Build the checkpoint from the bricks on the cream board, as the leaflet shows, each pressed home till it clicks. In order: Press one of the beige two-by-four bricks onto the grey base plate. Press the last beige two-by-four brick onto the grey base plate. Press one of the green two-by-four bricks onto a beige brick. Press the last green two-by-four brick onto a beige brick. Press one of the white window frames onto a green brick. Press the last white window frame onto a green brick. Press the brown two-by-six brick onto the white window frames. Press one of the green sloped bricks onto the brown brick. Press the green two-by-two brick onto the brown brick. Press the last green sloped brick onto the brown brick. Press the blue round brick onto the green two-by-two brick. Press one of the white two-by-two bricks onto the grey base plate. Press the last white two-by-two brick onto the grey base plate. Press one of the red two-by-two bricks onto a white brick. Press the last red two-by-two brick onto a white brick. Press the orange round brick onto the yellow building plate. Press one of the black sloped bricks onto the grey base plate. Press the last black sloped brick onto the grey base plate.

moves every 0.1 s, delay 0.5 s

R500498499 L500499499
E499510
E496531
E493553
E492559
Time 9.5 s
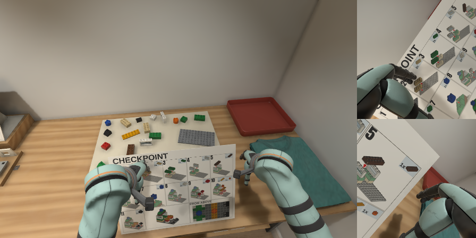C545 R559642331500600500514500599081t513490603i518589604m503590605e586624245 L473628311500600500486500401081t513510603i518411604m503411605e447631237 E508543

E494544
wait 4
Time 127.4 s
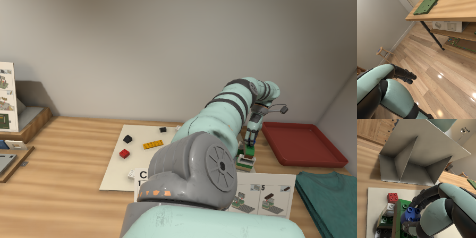C539 R584626376512598486429499430024t513520604i521555605m505557604e545560353 L426633197505600500599495489081t513510603i518411604m503411605e501633173 E416538

R493480503501503500500t500497500
R478483513502511501500t500495500i499508500m500507500
R462492523502519502500m500504500
R454502529502524502500t500498500
R451509531503525502500
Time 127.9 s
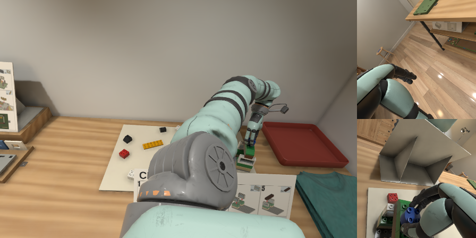C540 R583625376512598486429499430030t513516604i521558605m506560605e543558353 L426633197505600499599495489081t513510603i518411604m503411605e500633172 E416538

R451513531504525501500
R451514532504526501500
R451514532504526501500e478501508
R451515531504526501500e477499507
R451516531505526500500
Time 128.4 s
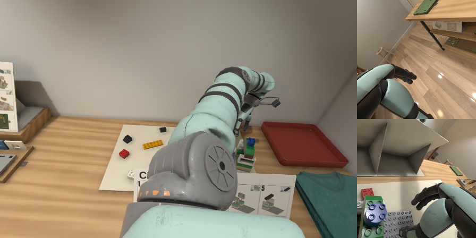C540 R567622387507599487411500454043t513511604i520567605m506567605e537555357 L426633197505600499599495489081t513510603i518411604m503411605e501633173 E416538

R451517531505525500500
R451518531504525500500
R453518531504525499500
R458518527504523498500
R464517522504519499500
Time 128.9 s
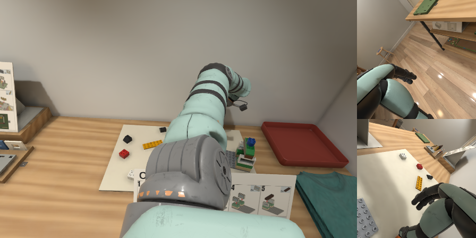C540 R540631405500600492400500501043t513511604i520567605m506567605e525553360 L427633197505600499599495489081t513510603i518411604m503411605e501633173 E416538

R476516515503512499500
R487514507502506499500
R495508502501503500500
hold
hold
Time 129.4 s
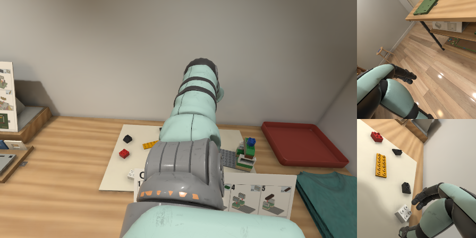C540 R516642421500600498410501544043t513511604i520567605m506567605e518553361 L427633197505600499599495489081t513510603i518411604m503411605e501633172 E416538

hold
hold
hold
R501498499
hold
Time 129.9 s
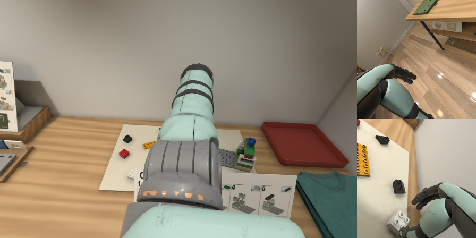C540 R511647425500600500414500552043t513511604i520567605m506567605e517556362 L427633197505600499599495489081t513510603i518411604m503411605e501633172 E416538

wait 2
R500505499
R500512499
R500515498
R500515498t500504500i500498500m500498500
R500511499t500506500i500495500m500495500
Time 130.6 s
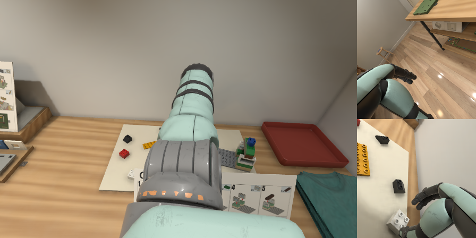C540 R511647425500600500414500552043t513511604i520567605m506567605e517556362 L427633197505600499599495489081t513510603i518411604m503411605e501633172 E416538

R500507499
Rt500505500i500495500m500496500
R499500499t500504500i500496500m500496500
Rt500504500i500496500m500496500
R500496498t500499500i500496500m500496500
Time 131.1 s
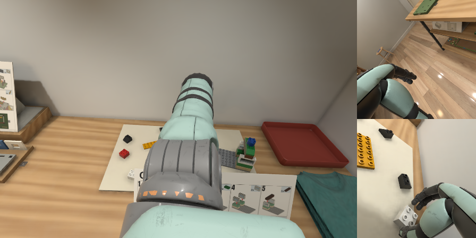C540 R511655425500600500414500552039t513514605i520565605m506565605e518564361 L427633197505600499599495489081t513510603i518411604m503411605e501633172 E416538

R502486497501501500500t500502499i499500500m500499500
R506476495500504500500t500509498i499498499m500498499
R518474487500512500500t501516496i499496499m500496498
R532478478500521500500t501516497i500494499m499494498
R540485472500526500500t501514497i500493499m499493498
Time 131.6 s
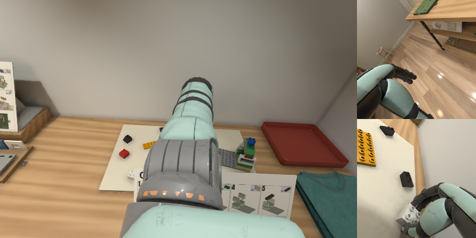C540 R511656425500600500414500552030t513518605i520559605m506560605e518565361 L427633197505600499599495489081t513510603i518411604m503411605e501633173 E416538

R543492471499528500500
R543496471499529500500m500492498
R543498472500529500500
R543499471500529500500
R542500471499529499500
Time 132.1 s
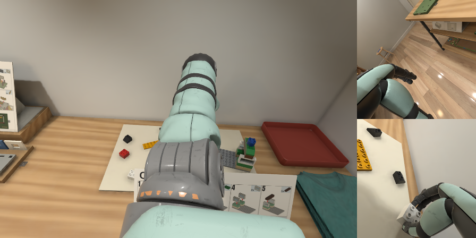C540 R524645416500600501433499574027t513520604i520560605m505560605e517546361 L427633197505600499599495489081t513510603i518411604m503411605e501633173 E416538

R543501471499528499500
R541503472500527500500
R537506475500525500500
R530509479500521499500
R519512487500513499500
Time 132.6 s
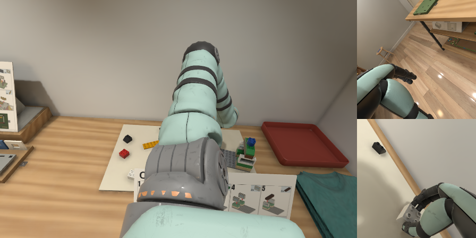C540 R548645401500600500483500599027t513520604i520560605m505560605e518541360 L427633197505600499599495489081t513510603i518411604m503411605e501633173 E416538

R508513494500506499500
R502508497
hold
hold
hold
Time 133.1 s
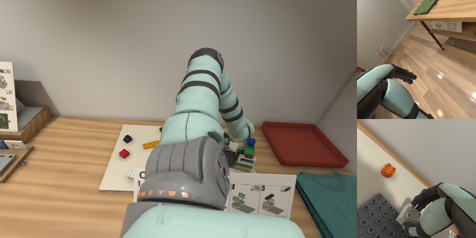C540 R566650389500600500524500597027t513520604i520560605m505560605e522547360 L426633197505600499599495489081t513510603i518411604m503411605e501633173 E416538

hold
R499501500
R498503500501501500500
R498503499
R499502499
hold
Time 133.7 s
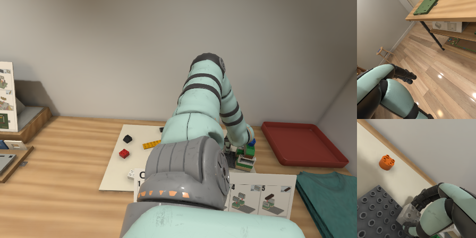C540 R567652389501600500526500597027t513520604i520560605m505560605e523548360 L427633197505600499599495489081t513510603i518411604m503411605e501633173 E416538

hold
R500503499t502517496i498491498m499491497
R500506499t503528490i498485496m499485494
R499508499t504533487i498483495m499483493
R500509499t504534486i498482494m499482493
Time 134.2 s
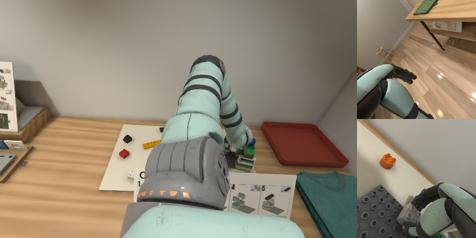C540 R566654389501600501526499596027t513520604i520560605m506560605e523550360 L427633197505600500599495489081t513510603i518411604m503411605e501633173 E416538

R500507499
Rt504534485i498483495m500483494
hold
hold
R500503500t502518495i499491498m499491498
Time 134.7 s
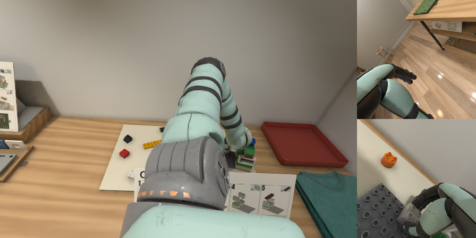C539 R567655390501600501526498596026t513521604i520559605m505559604e524551361 L427633197505600500599495489081t513510603i518411604m503411605e501633174 E416538

R499499500t499500500i499500500m499500500
R499499500500500500500t500499500i500501500m499500500
R500499499t500499500i500501500m499501500
R500497499t500499500i500502500m500502500
R499495498t500498500i500503500m500503500
R498488498500499500500t500494500i500506500m500506500
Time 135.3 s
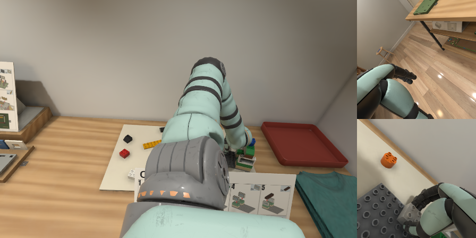C539 R566655389501600501526499596027t513520604i520560605m505560605e524551361 L427633197505600500599495489081t513510603i518411604m503411605e501633173 E416538

R494481497500497500500t500496500i500502500m500503500
R480477492500491501500t500495500i500504500m500505500
R465478487500485502500i500502500m500502500
R455483483500480503500
R450490481500477504500
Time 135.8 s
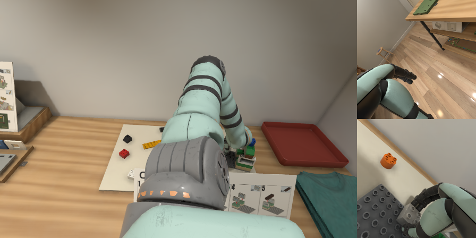C540 R566653389501600501526499597035t512516604i520563605m505564605e523549360 L427633197505600499599495489081t513510603i518411604m503411605e501633173 E416538

R448494481499476504500
R447495481499476504500
R446496480499476504500
R447497480498476504500
R447497480498476504500
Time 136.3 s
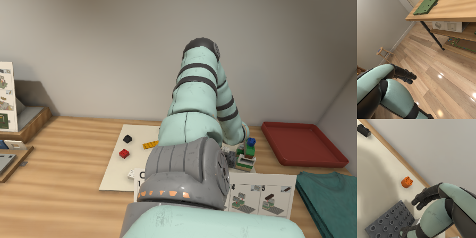C540 R547644382497600501497499600043t512512604i520567605m505567605e516538359 L427633197505600499599495489081t513510603i518411604m503411605e501633173 E416538

R446498480498476504500
R447498481497475504500
R447499481497475503500e499492497
R447499481497476503500
R446499480497476503500
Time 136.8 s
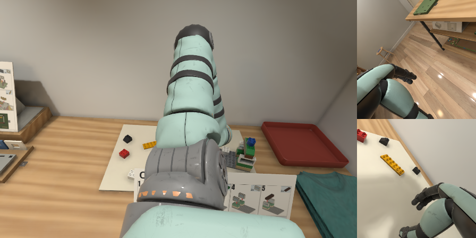C540 R518642371492600497454499589043t512511604i520567605m505567605e511531358 L427633197505600499599495489081t513510603i518411604m503411605e501633173 E416538

R447500481497476502500
R448501481497477502500
R454502483497479502500
R462504487498483501500
R476507491498489501500
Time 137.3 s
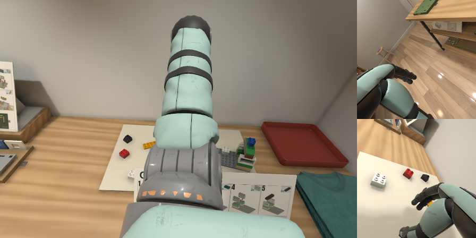C540 R489642361491599487419500559043t512511604i520567605m505567605e509527356 L427633197505600499599495489081t513510603i518411604m503411605e501633173 E416538

R487508494499494501500
R495505497
hold
hold
R500505499
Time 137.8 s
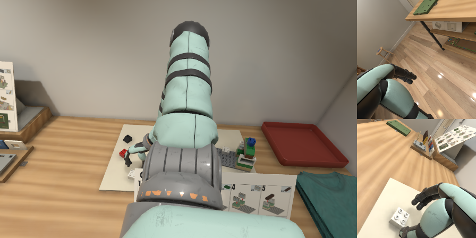C540 R467645353495598480404500528043t512511604i520567605m505567605e509532358 L427633197505600499599495489081t513510603i518411604m503411605e501633173 E416538

R499512499
R499515499
R500514499t501504500i500497500m501497500
R500511499t501506500i500495500m501495500
R500507499
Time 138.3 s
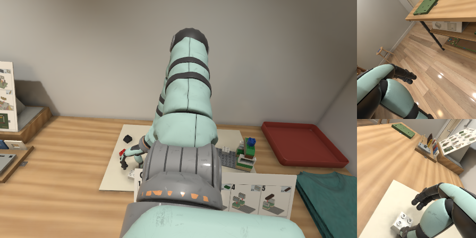C539 R466648353495598480404500526043t512511604i520567605m505567605e510536359 L427633197505600500599495489081t513510603i518411604m503411605e501633173 E416538

Rt500505500i500495500m500495500
R501499499t500504500i500495500m500495500
Rt500504500i500495500m500495500
R501497499t500499500i501500500m500495500
R503487499500498500500t500505499i500498499m500498499
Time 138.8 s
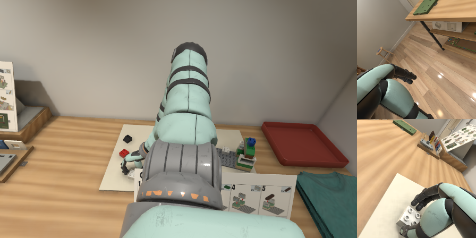C540 R465656352494598480404500526035t513516605i520563605m506563605e511544361 L427633197505600499599495489081t513510603i518411604m503411605e501633173 E416538

R508477501500496500500t501512497i499496499m499497498
R524476505500489500500t501517496i499493499m499495498
R541481508500480500500
R552487510500475500500i499492498m500493498
R556492511499474500500
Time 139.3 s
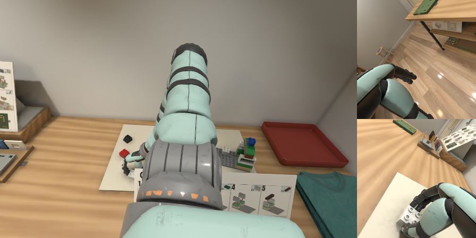C540 R466654352495598480403500525030t513517605i520559605m506559605e510541361 L427633197505600499599495489081t513510603i518411604m503411605e501633173 E416538

R556496511499474499500
R557497511500474499500
R557498511500473499500
R556499511499473499500
R556499511499474499500
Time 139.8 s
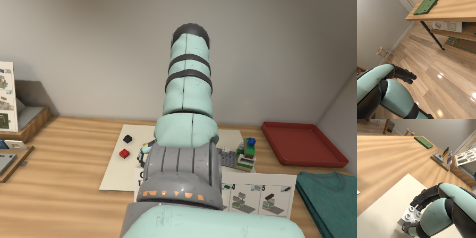C539 R488645358501598480401499490027t513520604i520559605m505559605e510532358 L427633197505600500599495489081t513510603i518411604m503411605e501633173 E416538

R557500511500474500500
R557500511500473500500
R556501511501473499500
R555502511501473499500
R554503510500474500500
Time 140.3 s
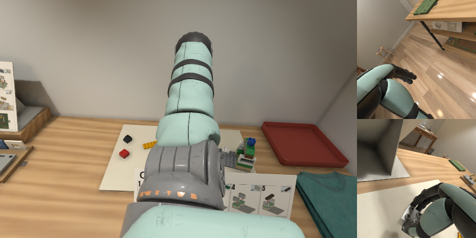C540 R519644364512598483418500443027t513520604i520559605m505559605e513538360 L427633197505600500599495489081t513510603i518411604m503411605e501633173 E416538

R549506509500477500500
R541509508501481499500
R526511505501487499500
R512513501501493500500
R504508500
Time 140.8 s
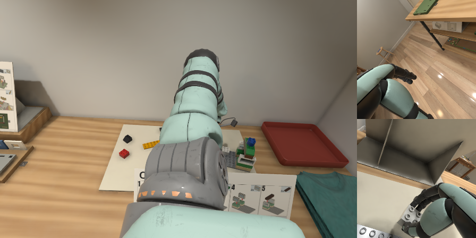C540 R549646371518598490455499411027t513520604i520559605m505559605e521549361 L427633197505600500599495489081t513510603i518411604m503411605e501633173 E416538

hold
hold
R500501498499500499500
R501503498
R501504499
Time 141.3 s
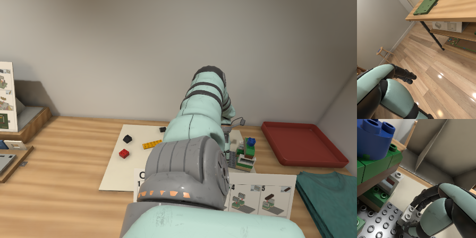C540 R562652373519598495474500403027t513520604i520559605m505559605e525557360 L426633197505600499599495489081t513510603i518411604m503411605e501633173 E416538

R500503499500499500500
hold
hold
R500503499t501518495i499491498m500491497
R500506499t502529490i499485496m499486495
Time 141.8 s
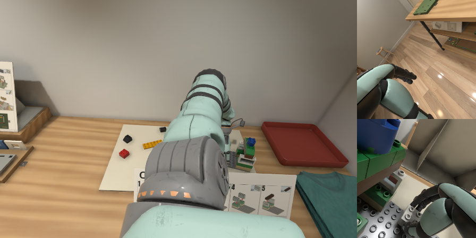C540 R563653373520598494474499403027t513520604i520559605m505559605e526559360 L427633197505600499599495489081t513510603i518411604m503411605e501633173 E416538

R499508499t503533486i498482495m499484494
R499509499500500500500t503534486m499484494
hold
Rm499484494
Rt504534485
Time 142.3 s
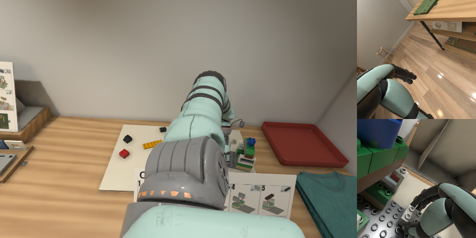C539 R563654373521598494475499403026t513520604i520558605m506558604e527561360 L427633197505600500599495489081t513510603i518411604m503411605e501633173 E416538

hold
Rt502527490i498487496m500488495
R500503499500500500500t501509498i499495499m500495499
R500499499t500499500i500501500m500501500
R500499499t500499500
R500499499t500499500i500502500m500502500
Rt500498500i500502500m500502500
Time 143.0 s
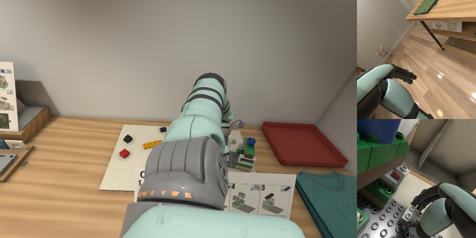C539 R563655374521598494475499403026t513520604i520558605m505558604e527561361 L427633197505600500599495489081t513510603i518411604m503411605e501633174 E416538

R499495499t500494500i500505500m500505500
R497487499t500494500i500506500m500506500
R492479499500501500500t500497500i500503500m500503500
R474476500500503501500t500497500i500503500m500503500
R455478501501505502500
